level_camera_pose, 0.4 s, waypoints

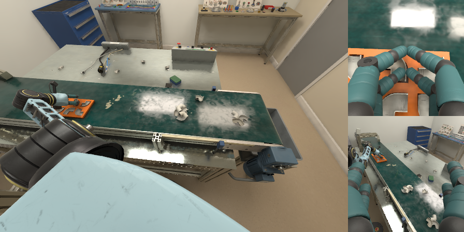R 343 26 94, -76 16 63, 63 -9 77, 112, tips 19 -66 131, 19 66 131, -19 66 131, -19 -66 131. L -591 513 480, 5 72 69, 100 0 -7, 0, tips 19 8 131, 19 -5 130, -19 -8 130, -19 7 130. Base. Head 30 55. Camera 559, 0 82 57, 100 0 0
R586507273424516563563491577112t500500500i500500500m500500500r500500500 L352628370505572569600500493000t500500500i500500500m500500500r500500500 B500500500 E500500

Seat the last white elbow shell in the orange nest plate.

L352629370505572569600500493000t500497499i500503498m500502500r500498499 E501500
